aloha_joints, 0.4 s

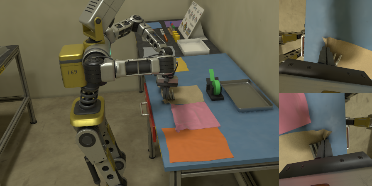R joints 88 -4 -108 76 101 -73 -12, 382 86 906, -14 0 -99, -99 1 14, 2. L joints 99 48 -122 108 95 -68 -33, 383 219 906, -13 1 -99, 99 0 -13, 2. Torso joints 463. Base. Camera 172 -1479 1713, 4 90 -44, 100 -7 -6
[1.729, 0.832, -2.129, 1.892, 1.653, -1.193, -0.583, 0.02, 1.539, -0.071, -1.888, 1.335, 1.756, -1.281, -0.202, 0.01, 0.463, 0.000, 0.000, 0.000]

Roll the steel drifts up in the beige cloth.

[1.693, 0.727, -2.100, 1.654, 1.884, -1.338, -0.770, 0.02, 1.470, -0.118, -1.820, 1.071, 1.902, -1.439, -0.427, 0.01, 0.463, 0.000, 0.000, 0.000]
